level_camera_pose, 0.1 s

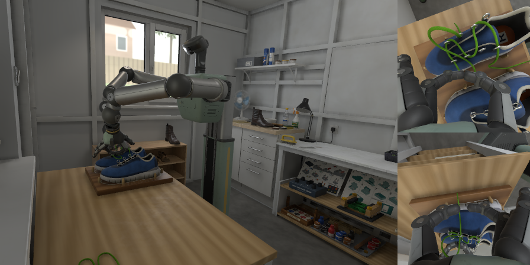R -451 335 1286, 25 96 -13, 82 -14 55, 12, tips 0 -15 129, 23 99 132, 0 14 130, -23 97 133. L -389 321 1121, -8 88 48, 99 1 14, 0, tips 0 8 129, 23 -97 134, 0 -6 132, -23 -96 134. Base. Camera 1216, 1 17 99, 100 -5 0
R387584571525596487582486555012t500500500i500500500m500500500r500500500 L403580530492588548599501514000t500500500i500500500m500500500r500500500 B500500500

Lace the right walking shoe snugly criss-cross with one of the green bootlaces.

R389581567525596488583486554016t500498500i500503497m500502501r500505496 L403580530492587548599501514001t500499499i500501500m500503498
